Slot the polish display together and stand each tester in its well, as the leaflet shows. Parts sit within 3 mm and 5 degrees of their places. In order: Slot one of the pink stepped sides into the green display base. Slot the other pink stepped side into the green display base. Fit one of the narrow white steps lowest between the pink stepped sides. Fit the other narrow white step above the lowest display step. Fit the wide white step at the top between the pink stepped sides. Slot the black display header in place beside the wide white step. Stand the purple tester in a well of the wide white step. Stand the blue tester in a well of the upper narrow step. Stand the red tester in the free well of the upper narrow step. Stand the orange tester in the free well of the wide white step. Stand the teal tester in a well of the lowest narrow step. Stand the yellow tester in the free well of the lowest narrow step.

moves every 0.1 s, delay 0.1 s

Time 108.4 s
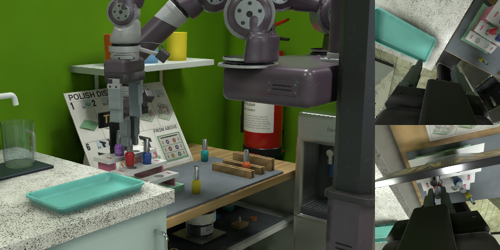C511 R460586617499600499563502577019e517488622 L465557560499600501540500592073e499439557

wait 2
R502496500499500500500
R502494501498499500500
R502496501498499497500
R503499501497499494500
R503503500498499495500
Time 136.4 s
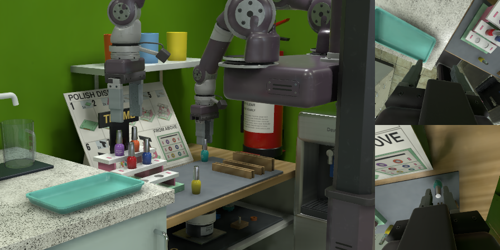C511 R511607711500600499564501577030e542495681 L465557560499600500540500592073e499439557

hold
hold
hold
R501499499500500500479
hold
hold
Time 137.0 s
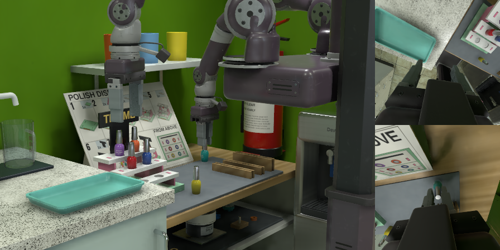C511 R511608711500600500564501577018e542495681 L465557560499600500540500592073e499439557

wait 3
R501493499
R501486498
R501477490
R501473478
R500472462
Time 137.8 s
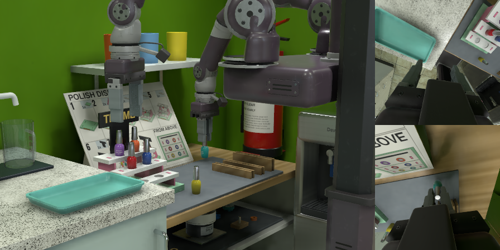C511 R511600707499600500564500576018e542486679 L465557560499600500540500592073e499439557

R499474449
R496477441499499499500
R493480439
R490483438e485476465 Le501500500
R487484439
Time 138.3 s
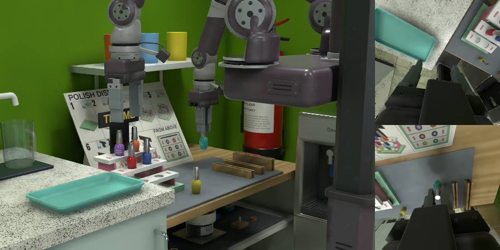C511 R509590682500600501564500577018e537470662 L465557560499600500540500592073e499439557

R483486440499499500500
R480487441
R477488442
R474488443
R470489445
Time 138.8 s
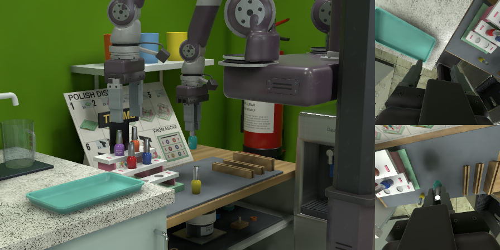C511 R499583651500600501563499578018e531464641 L465557560499600500540500592073e499439557

R467491447
R465499450499499500500
R466509455
R474521467
R484529480
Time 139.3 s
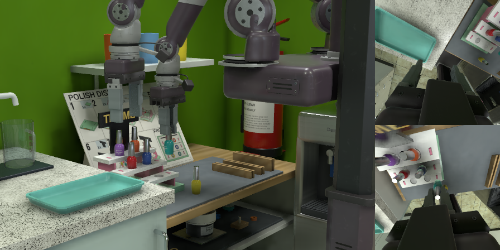C511 R483583625501600500562499578018e524472626 L465557560499600500540500592073e499439557

R492526491
R498518497
R501508499
R502503500500500501500
R501500500
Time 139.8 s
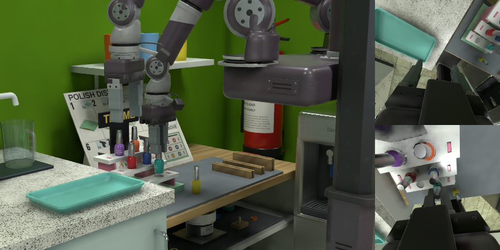C511 R479593622500600500562500578018e521480624 L465557560499600501540500592073e499439557

hold
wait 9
R502499500
R502501500
R502503500
R502504500
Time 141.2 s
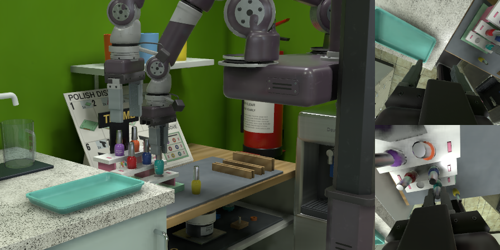C511 R479594622500600500562500578018e521481624 L465557560499600501540500592073e499439557

R501503500
R501503500
R501503500
R502504500
hold
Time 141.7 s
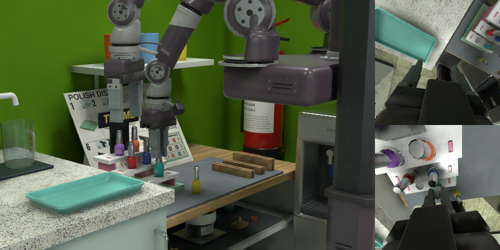C511 R479596622500600500562500578018e521483624 L465557560499600501540500592073e499439557

hold
hold
R501500500500500500510
R501500500500500500509
hold
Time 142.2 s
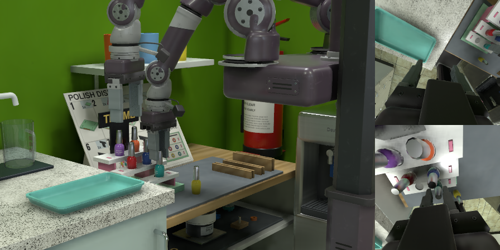C511 R479597622500600500562500578027e520483624 L465557560499600501540500592073e499439557

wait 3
R502494500
R502488500
R503479500500499500500
R506472501
R513470501500497500500
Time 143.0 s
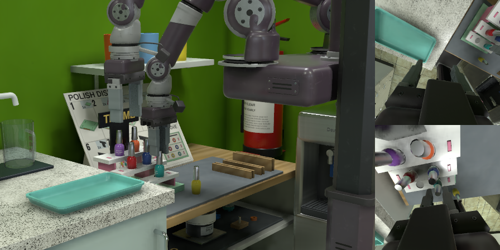C511 R480591622500600500562500579027e522476624 L465557560499600501540500592073e499439557

R521474501500495500503
R530488501500492500500
R537503501500491500500
R541518501500490499500
R541526501500490499500
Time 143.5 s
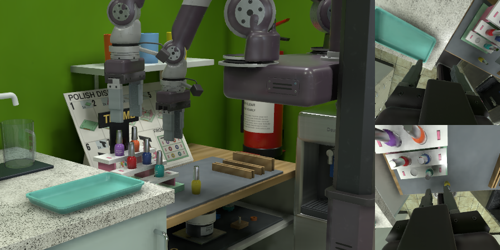C511 R493585622499600500552501585030e528467625 L465557560499600501540500592073e499439557

R533529501500492500500
R522527501500495500500
R512521501500497500500
R504514501
hold
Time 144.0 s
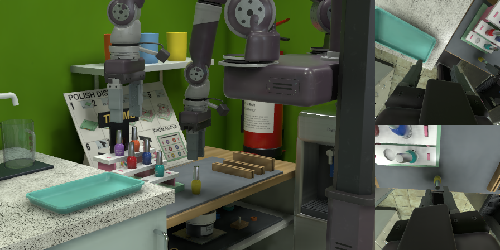C511 R505599623500600500542500591030e526475625 L465557560499600501540500592073e499439557

R501501500
hold
hold
hold
R501504500
R501509499
